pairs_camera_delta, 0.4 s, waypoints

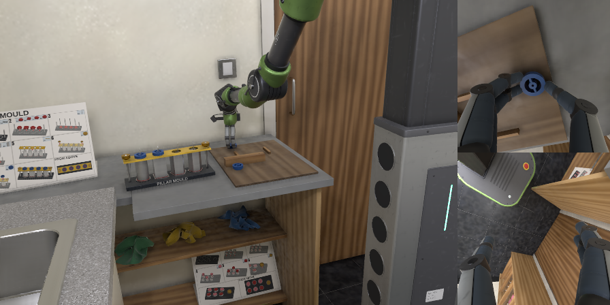R 586 54 1192, -15 83 54, -75 -45 48, 126, tips 0 -75 146, 12 74 147, -12 74 147. L 14 -41 1605, 6 94 33, 14 -34 93, 32, tips 0 25 145, 12 -25 147, -12 -24 146. Base. Camera 1384, -6 -94 -33

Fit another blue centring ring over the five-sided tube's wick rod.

R: position x=+0 y=+0 z=+0 thumb thumb_x=+0 thumb_y=+0 thumb_z=+0 index index_x=+0 index_y=+0 index_z=+0 middle middle_x=+0 middle_y=+0 middle_z=+0 | L: position x=-74 y=-51 z=-122 rotation rx=-1.8 ry=-3.2 rz=-1.1 grip=-15 thumb thumb_x=+0 thumb_y=-10 thumb_z=-3 index index_x=+0 index_y=+10 index_z=-3 middle middle_x=+0 middle_y=+9 middle_z=-3 | base forward=+0 left=+0 turn_left=+0.0
